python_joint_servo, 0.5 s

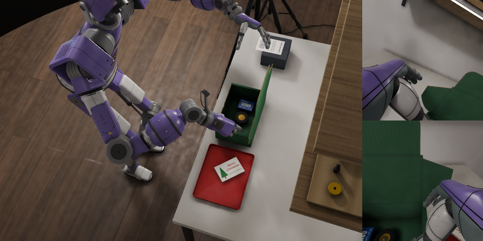R joints 61 39 -48 107 28 -64 82, 571 -100 128, 17 49 -85, 94 -33 0, 49, tips 15 3 124, 15 90 126, 6 44 74, -10 41 66. L joints 39 49 -10 110 62 -45 62, 561 208 235, 29 -81 -50, -94 -34 0, 96, tips 15 12 123, 21 -106 124, 4 -106 125, -13 -107 122. Torso joints 459. Base. Camera 786 -908 1654, -24 44 -87, 94 34 -9
right.servo_j([1.070, 0.686, -0.841, 1.871, 0.480, -1.112, 1.439])
right.gripper.move(0.049)
right.move_thumb(0.015, 0.003, 0.124)
right.move_index(0.015, 0.090, 0.126)
right.move_middle(0.006, 0.044, 0.074)
right.move_ring(-0.010, 0.041, 0.066)
left.servo_j([0.673, 0.851, -0.168, 1.926, 1.091, -0.784, 1.088])
left.gripper.move(0.096)
left.move_thumb(0.015, 0.012, 0.123)
left.move_index(0.021, -0.106, 0.124)
left.move_middle(0.004, -0.106, 0.125)
left.move_ring(-0.013, -0.107, 0.122)
torso.move(0.459)
base.move(0.000, 0.000, 0.000)

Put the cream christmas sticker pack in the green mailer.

right.servo_j([0.941, 0.772, -0.749, 1.763, 0.329, -1.038, 1.662])
right.gripper.move(0.048)
right.move_ring(-0.010, 0.041, 0.065)
left.servo_j([0.675, 0.851, -0.168, 1.927, 1.089, -0.786, 1.090])
